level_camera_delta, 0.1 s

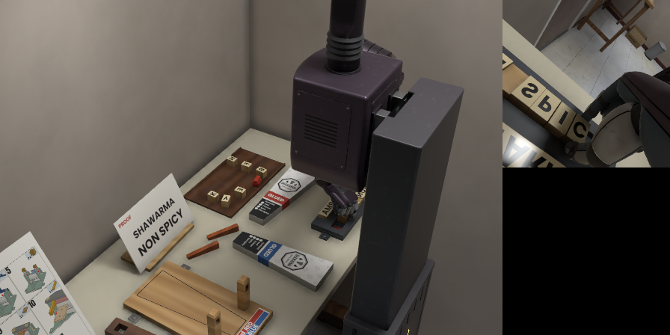R 247 1117 1311, 1 100 1, 85 0 -53, 14, tips 13 20 104, 13 56 105, 6 38 52, -9 36 47, -19 35 42. Base. Camera 1151, 0 59 81, 100 1 0

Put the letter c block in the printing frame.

R501501501500500500486t501514496i502487497m500500500r500500500l500500500 B500500500
